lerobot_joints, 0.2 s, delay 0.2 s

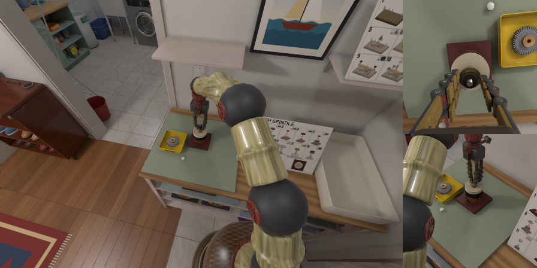R joints -19 33 24 67 0 56 -147, 696 229 1011, 0 -1 -100, 23 97 -1, 37. Torso joints 286. Camera 55 198 1769, 60 2 -80, 4 -100 0
{"j1.pos": -19.0, "j2.pos": 33.3, "j3.pos": 23.6, "j4.pos": 67.3, "j5.pos": -0.4, "j6.pos": 55.7, "j7.pos": -147.3, "grip.pos": 28, "t1.pos": 285.7}

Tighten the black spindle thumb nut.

{"j1.pos": -19.0, "j2.pos": 33.4, "j3.pos": 23.6, "j4.pos": 67.2, "j5.pos": -0.4, "j6.pos": 55.8, "j7.pos": -147.3, "grip.pos": 14, "t1.pos": 285.7}
